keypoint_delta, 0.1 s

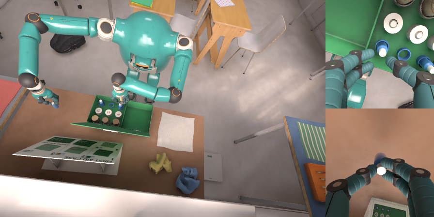R -509 914 423, 0 100 1, 95 0 30, 5, tips 0 -12 145, 12 9 147, -12 11 147. L -107 890 462, -1 100 0, -98 -1 -20, 18, tips 0 18 145, 12 -17 146, -12 -17 146. Base. Camera 1028, 17 89 43, 98 -18 0

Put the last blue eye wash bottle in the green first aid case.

R532481505505500502495500498t500507497i500494498m500494498 L522486489477500488523501512t500514500i500485500m500486500 B500500500
